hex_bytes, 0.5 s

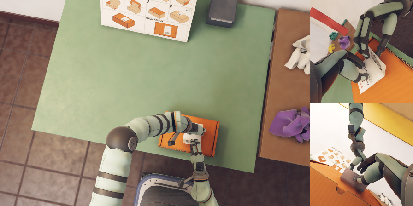R 152 1264 62, -18 49 85, 10 -86 51, 16, tips 12 23 105, 18 52 105, 4 51 105. L 162 1292 111, 0 100 0, -99 0 11, 23, tips 11 -22 104, 17 -57 105, 3 -58 105. Base. Camera 2160, 0 98 18, 100 0 0

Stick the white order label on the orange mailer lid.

8A57B0633800800800CD380E8147F47FF80F802800826800829800803800800800AE580D8028008107F47F780E800805800800800
